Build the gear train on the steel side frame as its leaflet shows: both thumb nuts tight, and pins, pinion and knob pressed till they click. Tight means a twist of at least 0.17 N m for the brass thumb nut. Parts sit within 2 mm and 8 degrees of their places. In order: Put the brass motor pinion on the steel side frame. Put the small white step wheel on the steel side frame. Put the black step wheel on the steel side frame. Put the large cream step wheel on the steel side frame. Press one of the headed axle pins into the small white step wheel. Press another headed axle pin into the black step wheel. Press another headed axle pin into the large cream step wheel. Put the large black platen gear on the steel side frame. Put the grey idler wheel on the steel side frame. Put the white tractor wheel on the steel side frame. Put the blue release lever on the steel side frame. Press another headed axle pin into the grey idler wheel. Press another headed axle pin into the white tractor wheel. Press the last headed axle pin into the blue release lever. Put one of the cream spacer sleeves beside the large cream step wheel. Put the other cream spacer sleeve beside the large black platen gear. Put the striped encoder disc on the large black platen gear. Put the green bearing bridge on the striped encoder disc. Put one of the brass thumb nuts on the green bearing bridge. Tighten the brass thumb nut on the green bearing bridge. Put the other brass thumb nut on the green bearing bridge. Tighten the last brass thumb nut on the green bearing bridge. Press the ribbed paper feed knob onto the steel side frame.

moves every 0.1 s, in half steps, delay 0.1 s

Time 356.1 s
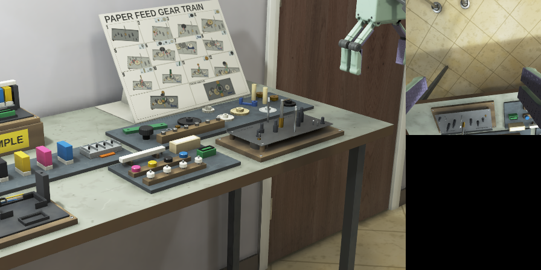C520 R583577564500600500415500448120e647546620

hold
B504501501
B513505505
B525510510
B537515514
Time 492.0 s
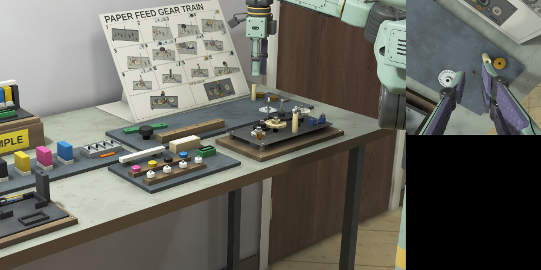C520 R539615710500600498528501596024e613575663

R495522517502498501500
R498518508
hold
R500502500
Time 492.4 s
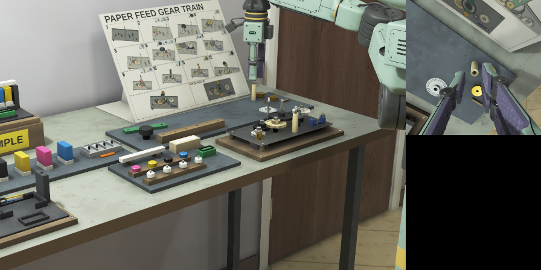C520 R538619715500600499527501596024e610577664

hold
hold
R500510500
R500520500
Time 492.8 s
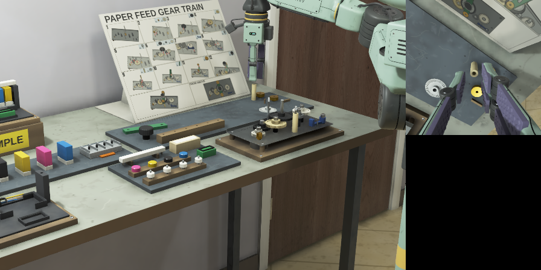C520 R538619715500600500527500596024e610577664

R502526501
R502524501
R500520500
R500516500
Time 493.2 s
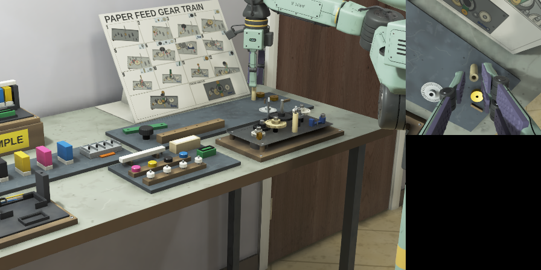C520 R538624715500600500527500596024e612579665

R500508500
hold
hold
R500500500500500500476
hold
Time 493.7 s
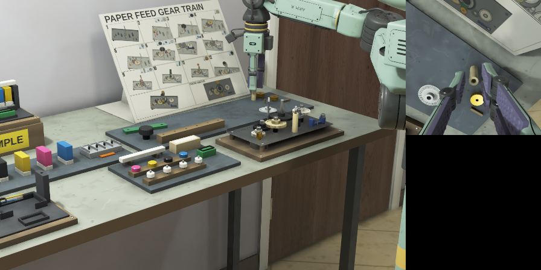C520 R538626715500600500527500596023e612580665

hold
hold
hold
hold
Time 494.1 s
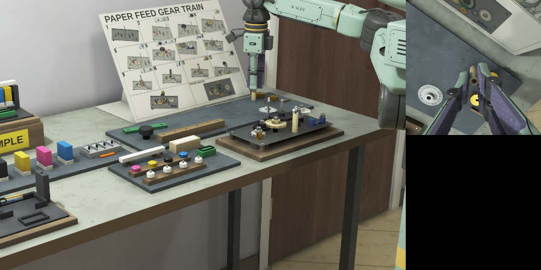C520 R538626715500600500527500596011e612580665

hold
hold
R500490500
R500472500
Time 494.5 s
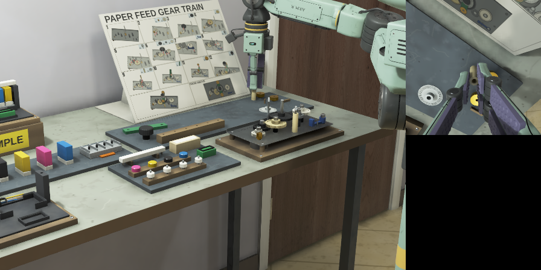C520 R538626715500600500527500596010e612580665

R499446491
R500422479
R502418459501498498500
R506430435
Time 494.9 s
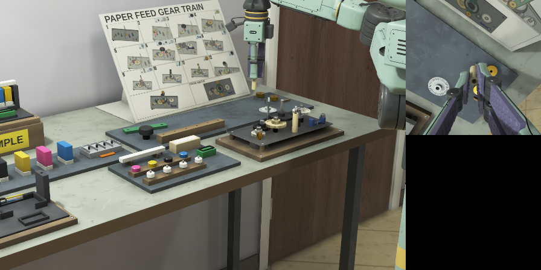C520 R538615712500600500527500596010e611575664

R505448416500496500500
R506466408498496499500
R506480399498496499500
R507490397498496499500e536498492
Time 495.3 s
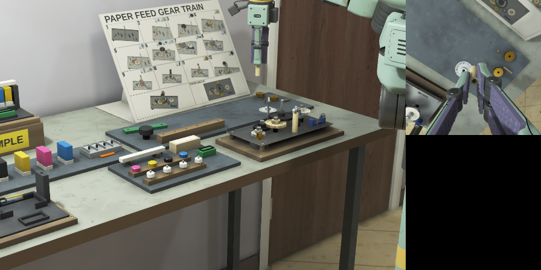C520 R539603696500600501525499597010e618568661

R505496395496496501500e531500493
R505500395496496501500e526496491
R505500397498494499500e521494492
R506498399498494499500
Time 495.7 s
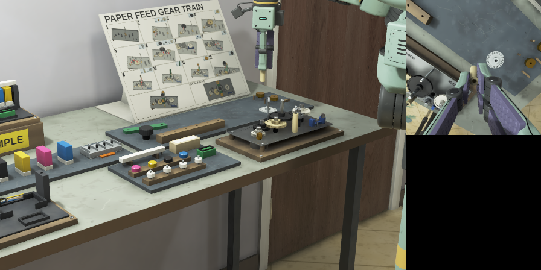C520 R540602673500600501522499598010e626567658

R506500406
R503504421498498499500
R503506444498498499500
R502512467
